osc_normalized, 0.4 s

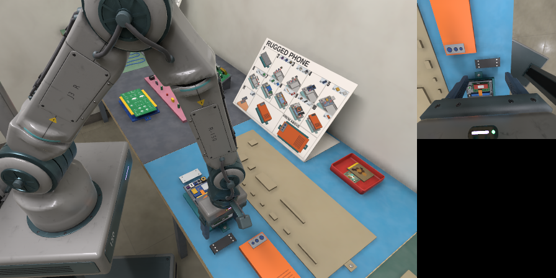R 428 -12 866, 0 1 -100, -87 -49 0, 84. Base. Camera 378 -395 1523, 3 74 -68, 100 -5 0

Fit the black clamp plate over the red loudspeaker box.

[0.018, -0.087, -0.167, 0.000, 0.000, 0.000, -0.53, 0.000, 0.000, 0.000]
